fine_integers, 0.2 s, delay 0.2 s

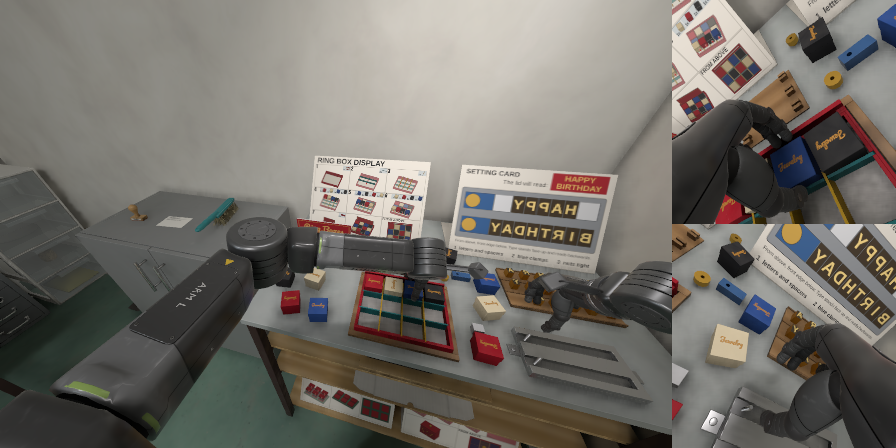R 510 -330 93, 0 0 -100, 100 -4 0, 56, tips 15 12 124, 24 82 126, 6 83 125, -10 40 67, -21 39 60. L 557 -73 49, 0 0 -100, -100 -1 0, 52, tips 15 -12 124, 24 -79 125, 6 -80 125, -10 -42 57, -22 -41 51. Base. Head 15 31. Camera 116 20 543, 79 22 -58, 26 -97 -2
50963,-33042,9276,22659,21729,36,5597,1514,1150,12442,2365,8234,12567,632,8262,12510,-980,4016,6654,-2142,3920,5987,55721,-7313,4876,22302,-22101,-37,5228,1509,-1243,12432,2415,-7948,12530,648,-7995,12543,-986,-4165,5668,-2196,-4099,5150,0,0,0,2588,5440

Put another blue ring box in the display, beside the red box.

50949,-33023,9282,22661,21727,34,5613,1528,1120,12444,2362,8251,12568,627,8228,12440,-984,4018,6660,-2121,3921,5995,55518,-7073,6164,22300,-22106,-20,5341,1518,-1164,12430,2412,-8059,12533,646,-8089,12542,-982,-4056,6419,-2109,-3937,5854,7,-12,1,2582,5441
